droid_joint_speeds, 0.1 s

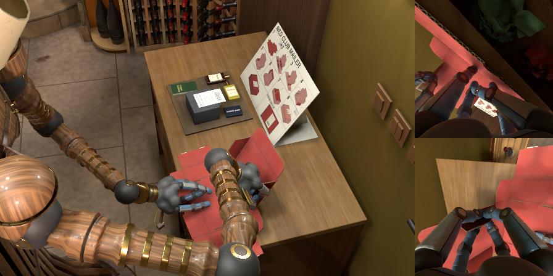R joints 37 82 -112 111 43 -69 -45, 719 -107 935, 50 -1 -87, -60 72 -35, 5, tips 0 -13 178, 11 -2 177, -2 12 178, -13 0 179. L joints 80 30 -142 115 -41 -62 73, 569 23 817, 88 -12 -46, -46 7 -89, 0, tips 0 -27 161, 31 -5 189, -1 -35 190, -36 -4 188. Torso joints 411. Base. Camera 224 -901 2329, 24 59 -77, 93 -38 0

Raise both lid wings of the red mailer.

[0.00, 0.00, 0.00, 0.00, 0.00, 0.00, 0.00, 0.97, 0.000, -0.012, -0.003, 0.013, -0.002, -0.004, -0.003, 0.016, -0.002, -0.013, -0.006, -0.003, 0.00, 0.00, 0.00, 0.00, 0.00, 0.00, 0.00, 1.00, 0.000, 0.000, 0.000, 0.000, 0.000, 0.000, 0.000, 0.000, 0.000, 0.041, 0.001, 0.002, 0.000, 0.000, 0.000, 0.00]
